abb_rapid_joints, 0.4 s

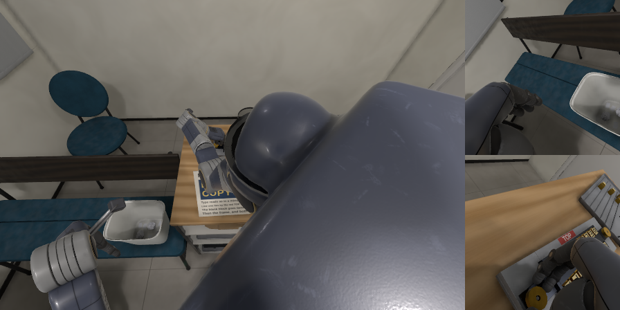R joints 28 39 11 39 -44 -82 101, 419 -558 38, 0 1 -100, -63 -78 -1, 25, tips 14 24 125, 23 66 125, 6 64 124, -10 43 56, -22 42 51. L joints -34 17 -6 108 -21 -95 33, 429 3 229, 0 0 -100, -100 0 0, 96, tips 15 12 123, 21 -106 124, 4 -106 125, -13 -107 122, -28 -104 102. Torso joints 721. Base. Head -62 54. Camera 69 -67 772, 27 -52 -81, -88 -47 0
T_ROB_R: MoveAbsJ [27.9,38.8,11.3,39.0,-44.2,-82.1,100.7], vmax, fine, tool0;
T_ROB_R: g_MoveTo 25.2;
T_ROB_R: Set_thumb [14.3,24.4,124.7];
T_ROB_R: Set_index [23.3,65.7,125.0];
T_ROB_R: Set_middle [5.6,63.6,124.4];
T_ROB_R: Set_ring [-10.1,43.2,55.9];
T_ROB_R: Set_little [-21.8,41.9,50.8];
T_ROB_L: MoveAbsJ [-33.8,16.9,-6.4,108.4,-21.3,-95.2,32.7], vmax, fine, tool0;
T_ROB_L: g_MoveTo 96.0;
T_ROB_L: Set_thumb [15.0,12.0,123.1];
T_ROB_L: Set_index [21.1,-105.7,124.2];
T_ROB_L: Set_middle [4.0,-106.2,125.3];
T_ROB_L: Set_ring [-12.6,-106.9,121.5];
T_ROB_L: Set_little [-28.2,-104.4,102.2];
Set_torso [720.5];
Set_base [0.0,0.0,0.0];
Set_head [-62.1,54.0];

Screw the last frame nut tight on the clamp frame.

T_ROB_R: MoveAbsJ [32.0,21.9,7.1,62.9,-33.1,-61.8,57.2], vmax, fine, tool0;
T_ROB_R: g_MoveTo 35.8;
T_ROB_R: Set_thumb [14.9,20.7,123.7];
T_ROB_R: Set_index [23.3,70.7,125.0];
T_ROB_R: Set_middle [5.6,71.2,124.4];
T_ROB_R: Set_ring [-10.1,40.9,61.3];
T_ROB_R: Set_little [-21.3,40.1,55.6];
T_ROB_L: MoveAbsJ [-33.8,17.0,-6.4,108.3,-21.2,-95.2,32.7], vmax, fine, tool0;
Set_base [0.0,0.1,0.0];
Set_head [-61.9,54.0];
